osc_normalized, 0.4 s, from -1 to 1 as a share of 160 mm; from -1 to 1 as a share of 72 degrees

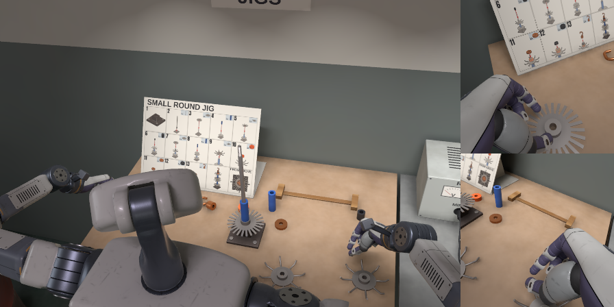R 445 -314 110, -11 46 -88, 97 23 0, 0, tips 15 36 124, 16 56 126, 6 43 74, -10 41 66, -21 39 60. L 504 438 59, -3 -47 -88, -100 7 0, 21, tips 15 -22 124, 15 -72 126, 7 -44 74, -10 -40 66, -21 -40 59. Base. Camera -361 -301 1075, 73 27 -63, 29 -95 -8

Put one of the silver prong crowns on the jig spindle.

[-0.021, -0.117, -0.089, 0.000, 0.000, -0.023, 0.55, 0.001, -0.100, 0.001, -0.011, 0.123, 0.000, 0.000, 0.000, 0.000, 0.000, 0.000, 0.000, 0.000, 0.000, 0.000, 0.000, 0.000, 0.000, 0.000, 0.000, 0.000, 0.57, 0.000, 0.000, 0.000, 0.000, 0.000, 0.000, 0.000, 0.000, 0.000, 0.000, 0.000, 0.000, 0.000, 0.000, 0.000, 0.000, 0.000, 0.000]
